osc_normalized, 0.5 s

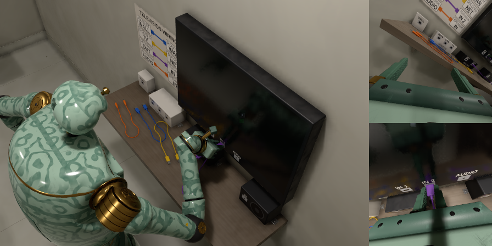R 558 -105 981, 77 1 -64, 1 -100 0, 19. L 215 418 798, 99 -10 -7, -6 -92 38, 110. Base. Camera -88 -771 2169, 39 53 -75, 80 -60 -1

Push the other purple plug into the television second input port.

[0.065, -0.006, 0.007, 0.000, 0.000, 0.000, 1.00, 0.000, 0.000, 0.000, 0.000, 0.000, 0.000, -1.00, -0.005, 0.000, -0.002]
